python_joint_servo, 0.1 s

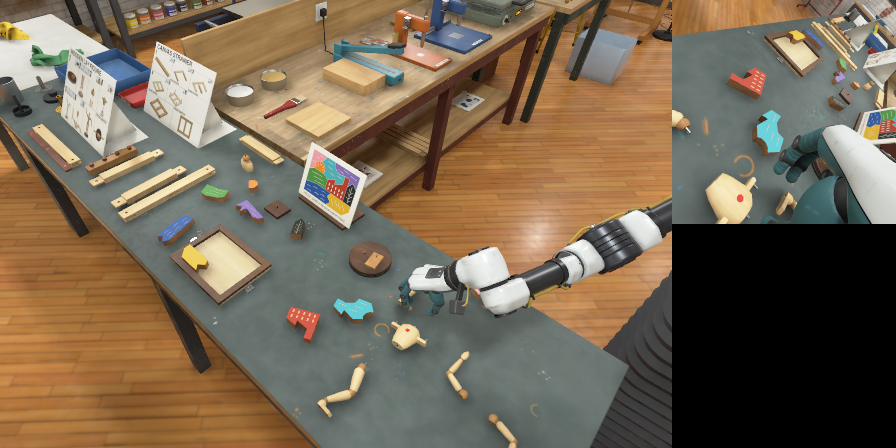R joints 52 30 41 -14 -76 60, 544 -619 1027, 0 0 -100, 18 -98 0, 41, tips 15 19 124, 24 75 125, 6 75 125, -10 40 66, -21 39 60. Torso joints 453. Base. Camera 1120 -393 1887, -54 -46 -71, -65 76 0
arm.servo_j([0.900, 0.519, 0.710, -0.237, -1.330, 1.045])
arm.gripper.move(0.041)
arm.move_thumb(0.015, 0.019, 0.124)
arm.move_index(0.024, 0.075, 0.125)
arm.move_middle(0.006, 0.075, 0.125)
arm.move_ring(-0.010, 0.040, 0.066)
arm.move_little(-0.021, 0.039, 0.060)
torso.move(0.453)
base.move(0.000, 0.000, 0.000)

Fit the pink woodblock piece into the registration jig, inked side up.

arm.servo_j([0.901, 0.520, 0.709, -0.236, -1.329, 1.045])
arm.move_middle(0.006, 0.074, 0.125)
base.move(0.011, 0.027, -0.021)
